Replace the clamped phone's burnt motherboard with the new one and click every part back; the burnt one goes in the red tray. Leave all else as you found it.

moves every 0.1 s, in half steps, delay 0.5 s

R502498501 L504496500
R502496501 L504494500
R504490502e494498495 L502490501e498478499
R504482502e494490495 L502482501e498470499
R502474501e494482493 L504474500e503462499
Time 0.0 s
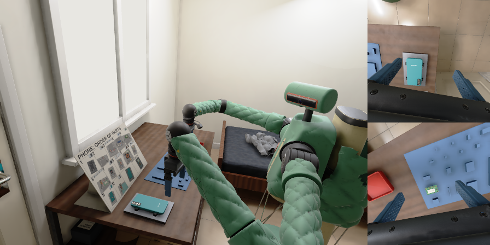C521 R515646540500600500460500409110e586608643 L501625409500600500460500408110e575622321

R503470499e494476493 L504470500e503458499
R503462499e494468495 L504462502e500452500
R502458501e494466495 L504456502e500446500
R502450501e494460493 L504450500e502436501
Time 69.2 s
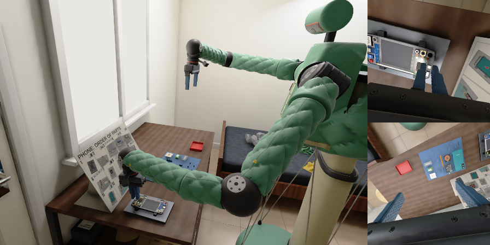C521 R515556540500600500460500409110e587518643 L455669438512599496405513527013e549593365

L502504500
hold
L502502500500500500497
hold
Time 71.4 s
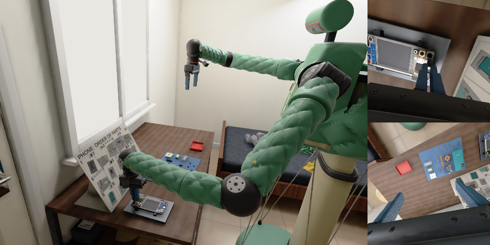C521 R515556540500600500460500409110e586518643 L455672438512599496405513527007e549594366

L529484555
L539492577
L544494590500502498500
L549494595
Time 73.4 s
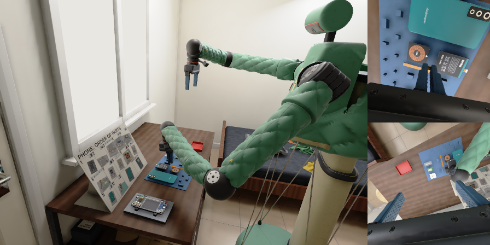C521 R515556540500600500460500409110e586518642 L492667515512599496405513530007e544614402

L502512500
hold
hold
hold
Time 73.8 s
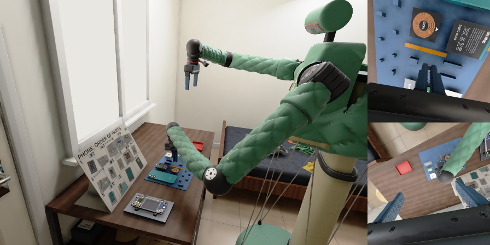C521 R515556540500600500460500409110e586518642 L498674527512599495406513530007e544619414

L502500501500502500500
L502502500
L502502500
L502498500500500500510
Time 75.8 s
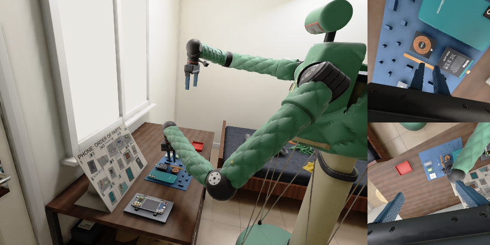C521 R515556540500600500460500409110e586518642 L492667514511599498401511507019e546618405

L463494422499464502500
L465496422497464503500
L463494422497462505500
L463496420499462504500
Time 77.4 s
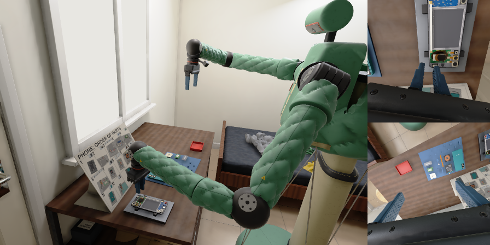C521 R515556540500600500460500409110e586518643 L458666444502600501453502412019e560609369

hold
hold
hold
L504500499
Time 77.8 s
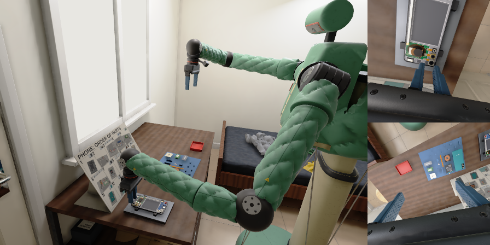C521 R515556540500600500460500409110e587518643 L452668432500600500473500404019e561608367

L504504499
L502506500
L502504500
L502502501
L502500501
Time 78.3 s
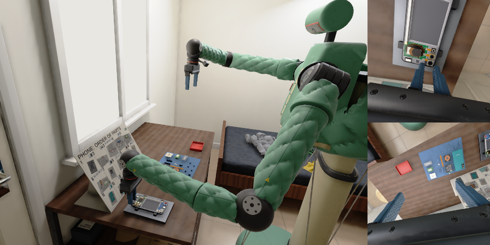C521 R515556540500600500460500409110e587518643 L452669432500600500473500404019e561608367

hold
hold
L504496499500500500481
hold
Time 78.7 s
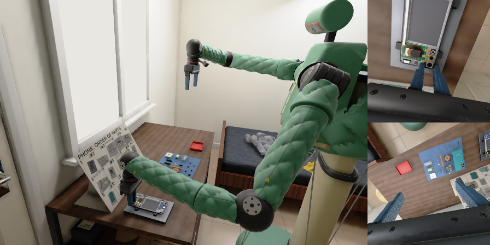C521 R515556540500600500460500409110e587518643 L452671432500600500473500404019e562609367

L502496501
hold
hold
hold
L502480501
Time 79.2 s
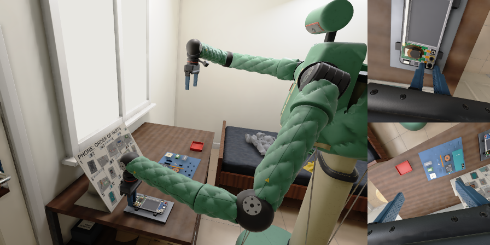C521 R515556540500600500460500409110e587518643 L452672432500600500473500404013e562609367

L502466501
L504462501
L508468506
L519476526
L534486549
L547492569
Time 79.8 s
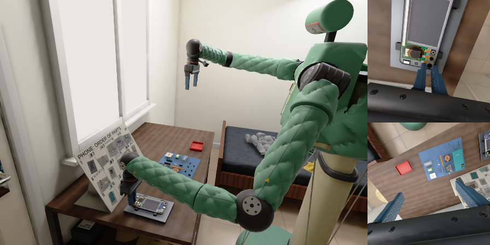C521 R515556540500600500460500409110e587518643 L452670432500600500473500404012e562609367

L556494581500502500500
L557494585
L560496587
L557496585
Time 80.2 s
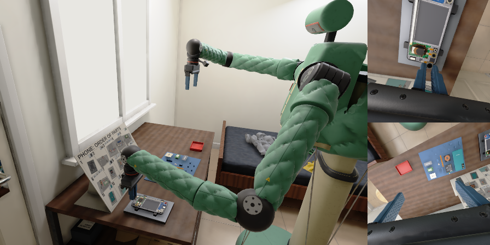C521 R515556540500600500460500409110e587518643 L454664435500600500473500404012e561608366

L558498587
L558498587500502500500
L557498585
L557498585
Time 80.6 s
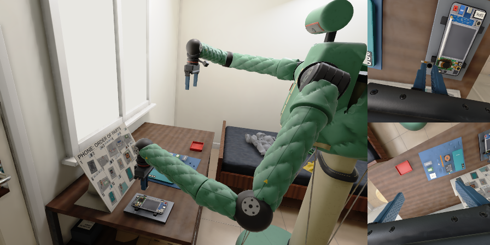C521 R515556540500600500460500409110e587518643 L465663451500600500472500404012e563613370

L560498589
L559500585
L557500583500502500500
L560502587
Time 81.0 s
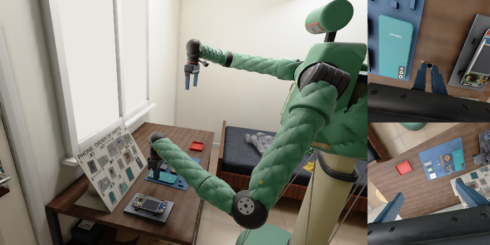C521 R515556540500600500460500409110e586518643 L477663470500600500472500404012e564619378

L558502587
L555502586
L558502587
L557504583500502500500
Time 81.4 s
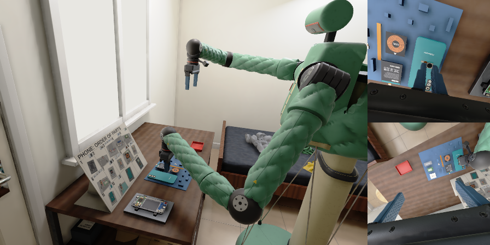C521 R515556540500600500460500409110e586518642 L489664489500600500471499404012e564626389

L557506583
L559508583
L557510583
L551514576
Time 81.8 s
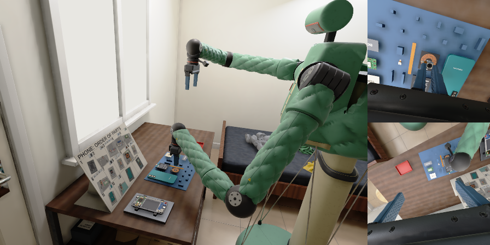C521 R515556540500600500460500409110e586518642 L501665509500600499471499404012e565632402

L544522566502502500500
L528532541
L511538512
L502528500
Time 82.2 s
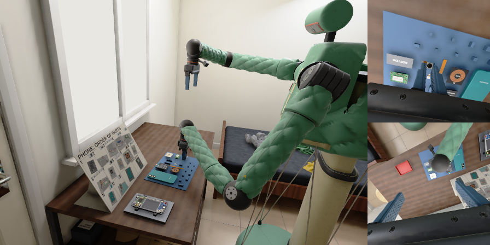C521 R515556540500600500460500409110e586518642 L513667528500600499470499405012e567638417

L500514498
hold
hold
hold
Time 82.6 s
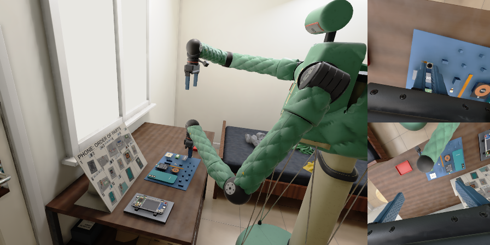C521 R515556540500600500460500409110e586518642 L522672541500600500469500405012e570642427

L504500499
L504502499
hold
L502498500500500500510
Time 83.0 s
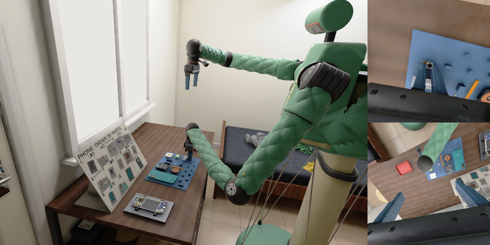C521 R515556540500600500460500409110e586518642 L522677541500600500469500405012e572642427

L502498500500500500507
hold
hold
L502494501
L502484501
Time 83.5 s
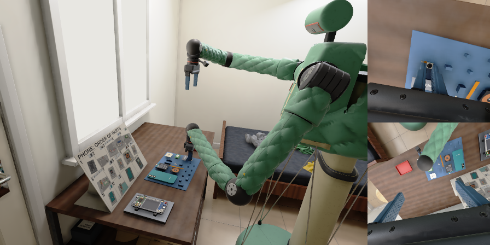C521 R515556540500600500460500409110e586518642 L522677541500600500469500405012e572642427

L500470498
L492460485
L485454471498500500497
L471462447
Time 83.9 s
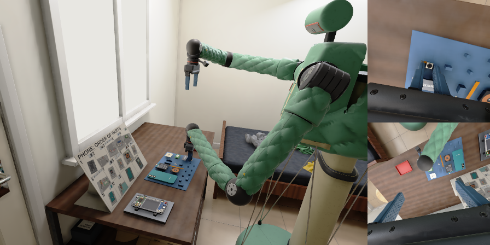C521 R515556540500600500460500409110e586518642 L522678541500600500469500405019e572642427

L457476424500498500500
L451484415
L449488413e481474437
L449490413
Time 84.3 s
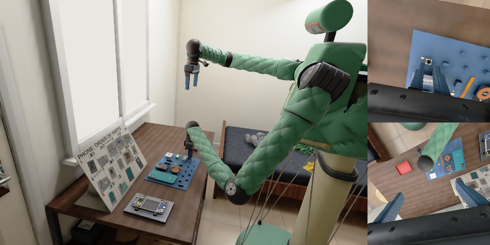C521 R515556540500600500460500409110e586518642 L521672540500600500469500405019e571642426

L451492413
L451492415
L452492417
L452494417500498500500
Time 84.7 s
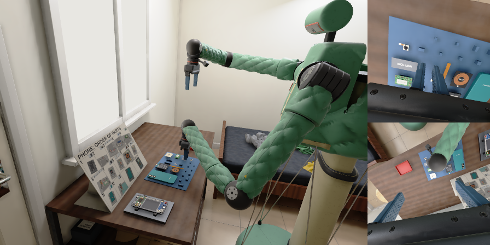C521 R515556540500600500460500409110e586518642 L513667525500600500470500405016e568638415

L451496415
L451496415
L451494413
L452494417
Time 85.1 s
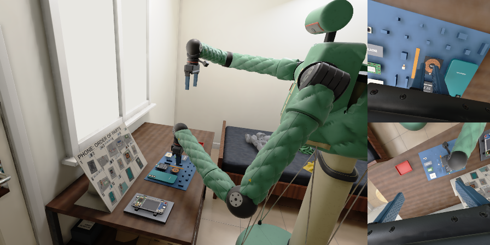C521 R515556540500600500460500409110e586518642 L501665506500600500470500405016e566632400

L449496414499498502500
L454498416
L451496413
L452498417500498500500
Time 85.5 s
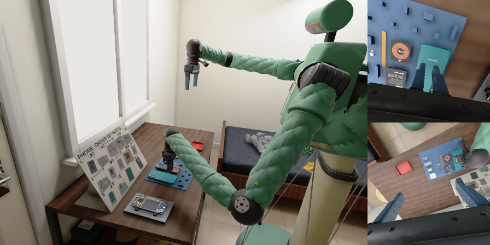C521 R515556540500600500460500409110e586518642 L490665487500600500471500404016e566626387

L449498415
L452500417
L451500415
L456502420
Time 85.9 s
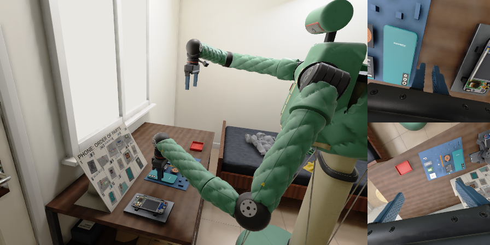C521 R515556540500600500460500409110e586518643 L479665468500600500471500404016e566620376

L460502427
L468506444
L479510464500498500500
L489508480
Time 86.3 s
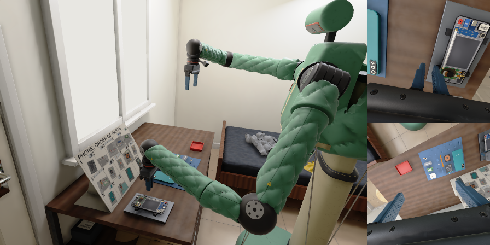C521 R515556540500600500460500409110e586518643 L467665449500600500472500404016e566613368

L499504494
hold
L502498501
hold
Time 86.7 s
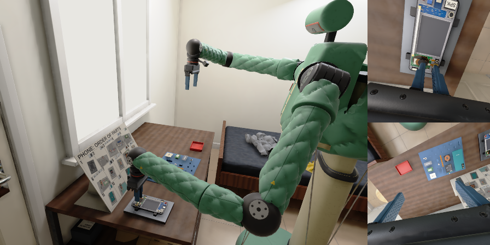C521 R515556540500600500460500409110e587518643 L459667433500600500472500404016e565609363

hold
L504500499
L504502499
L502504501
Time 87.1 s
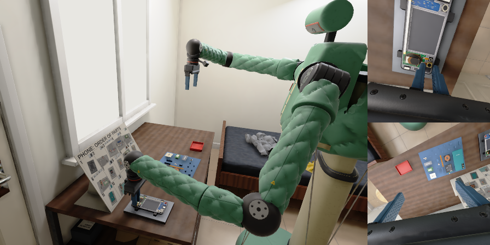C521 R515556540500600500460500409110e587518643 L457669430500600500473500404016e565609363

L502504501
L502504501
hold
hold
hold
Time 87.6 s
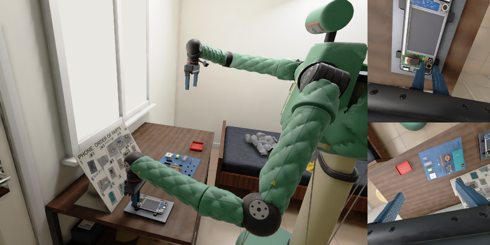C521 R515556540500600500460500409110e587518643 L457670430500600500473500404016e565609364

L502496500500500500484
hold
hold
hold
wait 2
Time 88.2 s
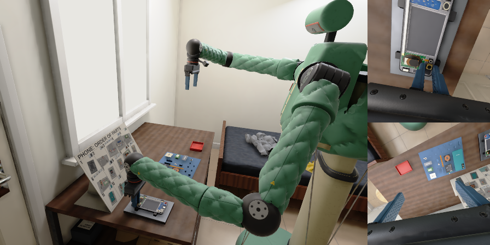C521 R515556540500600500460500409110e587518643 L457671430500600500473500404016e565609364

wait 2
L504482501
L504468501
L504462501
L508466506
L521474526
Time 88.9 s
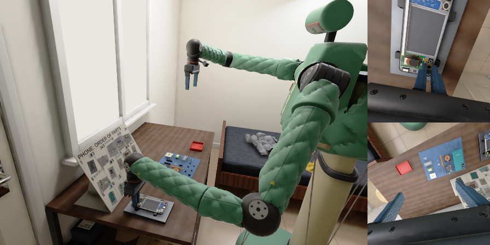C521 R515556540500600500460500409110e587518643 L457671430500600500473500404010e565609364

L536484549
L549492567
L558494579500502500500
L561496584
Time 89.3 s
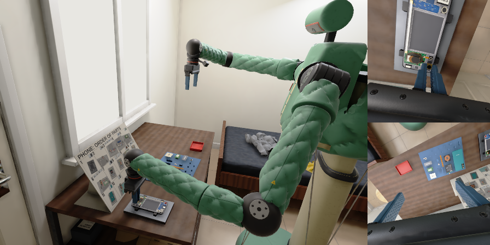C521 R515556540500600500460500409110e587518643 L457666431500600500473500404010e565608363

L562496586
L561496584
L563498586500502500500
L561498584
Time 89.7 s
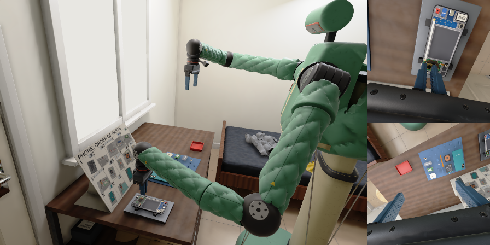C521 R515556540500600500460500409110e587518643 L465663442500600500473500404010e566610364

L561498586
L561498584
L561500584
L561500584500502500500
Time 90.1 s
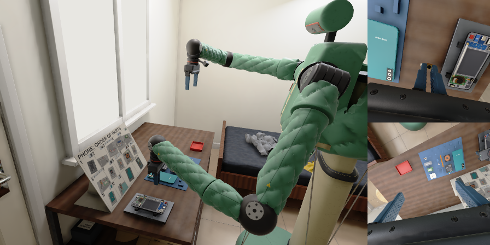C521 R515556540500600500460500409110e586518643 L478663461500600500472500404010e567616371

L561500584
L561502584
L561502584
L563502586
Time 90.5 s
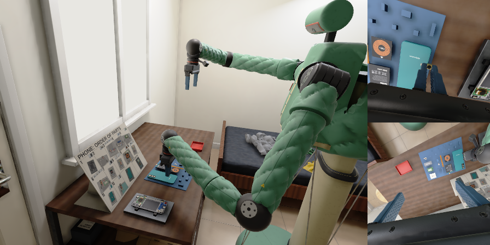C521 R515556540500600500460500409110e586518643 L491664480500600500471500404010e568623380

L561502584500502500500
L561504584
L561506582
L561508582e502522569
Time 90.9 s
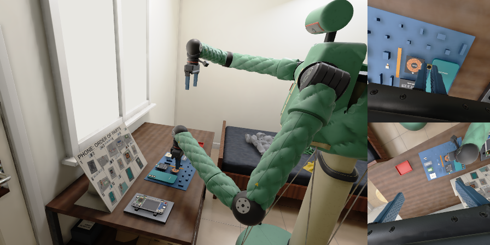C521 R515556540500600500460500409110e586518642 L504664499500600500471500404010e569630391

L559510583
L555514575500502500500
L549520567
L530530540
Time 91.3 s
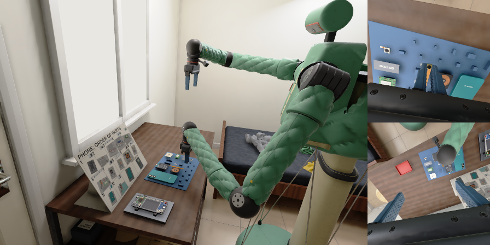C521 R515556540500600500460500409110e586518642 L517666518500600499470499405010e571637405

L511536514
L504528499
L501512498
hold
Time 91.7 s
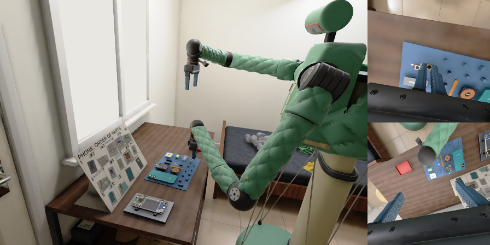C521 R515556540500600500460500409110e586518642 L529669535500600499469499405010e573642419

L502500500
hold
hold
L500496500
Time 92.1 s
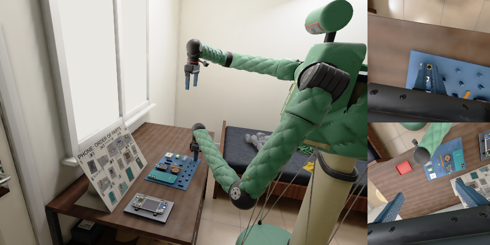C521 R515556540500600500460500409110e586518642 L531676539500600499469499405010e576644423

hold
hold
L500498500
hold
hold
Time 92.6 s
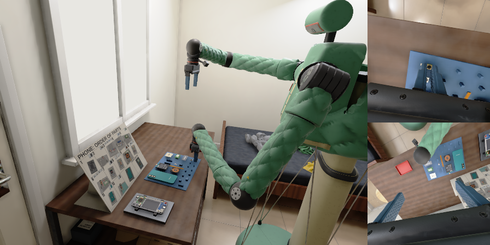C521 R515556540500600500460500409110e586518642 L531677538500600499469499405010e576644423

L502496500
hold
L502498500
L502502500
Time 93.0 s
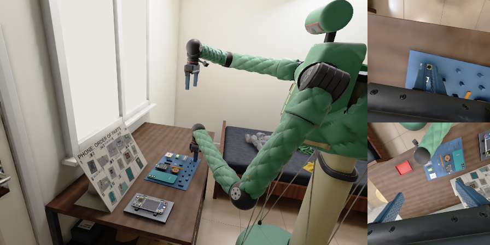C521 R515556540500600500460500409110e586518642 L531677538500600499469499405010e576644423

L502502500
L502500500
L502498500500500500510
L502498500500500500507
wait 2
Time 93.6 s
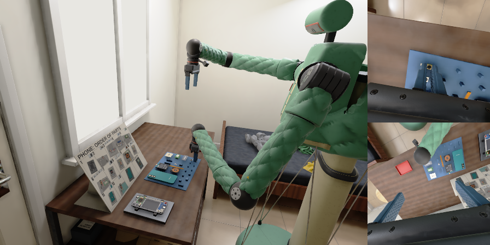C521 R515556540500600500460500409110e586518642 L531677538500600499469499405010e576644423

hold
hold
L502490501
L502476501
L498464492
